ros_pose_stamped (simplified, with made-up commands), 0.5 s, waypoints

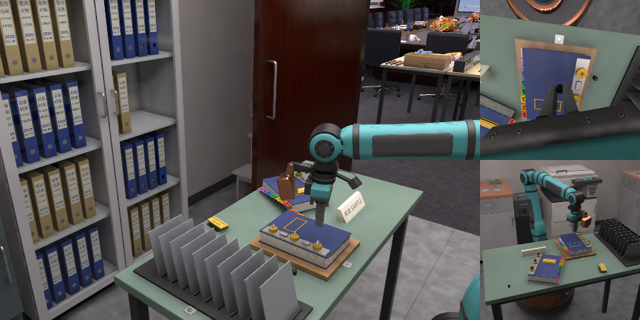R 391 226 116, 1 -1 -100, -55 83 -1, 13. Base. Camera -248 1011 695, 72 -58 -38, -62 -78 0
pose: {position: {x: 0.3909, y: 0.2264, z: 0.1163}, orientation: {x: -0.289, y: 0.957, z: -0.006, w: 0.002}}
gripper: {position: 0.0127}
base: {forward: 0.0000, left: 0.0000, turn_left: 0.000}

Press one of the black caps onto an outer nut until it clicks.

pose: {position: {x: 0.3587, y: 0.2673, z: 0.1071}, orientation: {x: -0.337, y: 0.942, z: -0.002, w: 0.001}}
gripper: {position: 0.0000}
base: {forward: 0.0000, left: -0.0001, turn_left: 0.000}
